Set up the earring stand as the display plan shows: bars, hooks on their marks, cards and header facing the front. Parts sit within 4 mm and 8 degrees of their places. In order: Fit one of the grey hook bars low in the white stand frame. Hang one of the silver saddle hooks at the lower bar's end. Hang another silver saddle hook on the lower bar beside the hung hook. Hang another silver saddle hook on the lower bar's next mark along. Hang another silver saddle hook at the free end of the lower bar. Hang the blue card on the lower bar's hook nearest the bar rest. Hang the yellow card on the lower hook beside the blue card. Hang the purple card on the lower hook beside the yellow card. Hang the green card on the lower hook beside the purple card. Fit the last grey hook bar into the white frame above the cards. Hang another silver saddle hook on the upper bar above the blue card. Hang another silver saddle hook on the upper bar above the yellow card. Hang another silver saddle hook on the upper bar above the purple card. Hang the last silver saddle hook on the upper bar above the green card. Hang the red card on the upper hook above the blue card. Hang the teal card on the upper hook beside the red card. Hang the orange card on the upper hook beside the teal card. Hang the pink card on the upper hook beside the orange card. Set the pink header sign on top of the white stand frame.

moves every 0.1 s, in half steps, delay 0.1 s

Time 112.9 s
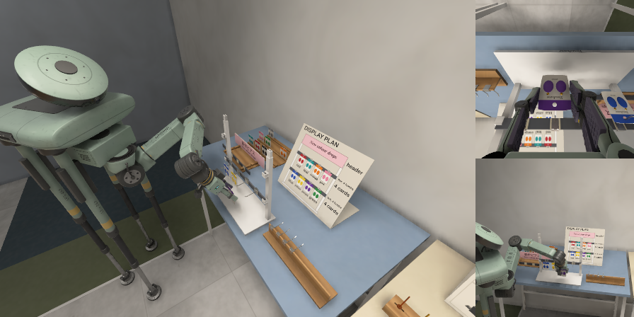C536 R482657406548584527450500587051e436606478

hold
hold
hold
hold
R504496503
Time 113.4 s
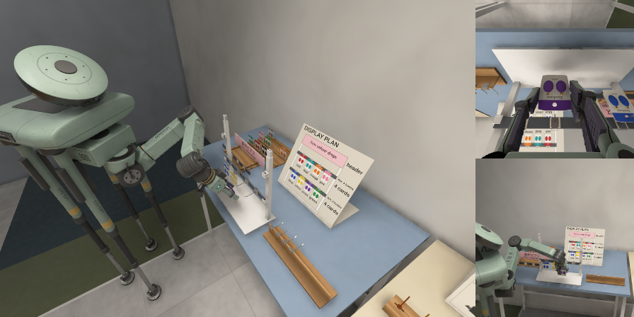C536 R482657406548584527451500587051e436606478

R506494503
R506492503
R506494503500498500500
R507492505
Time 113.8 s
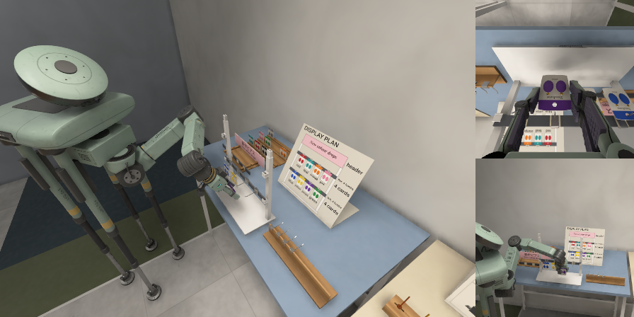C536 R483656406548584527451500587051e436606478

R507494505
R505492505
R506494503
R508496503
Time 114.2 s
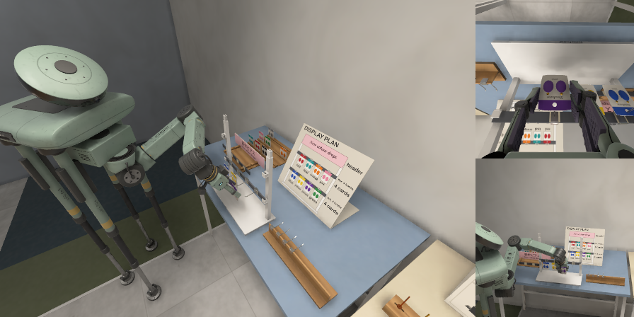C536 R484654407547584527450500587051e435606479

R509500505
R511502506
R511504506
R510504503
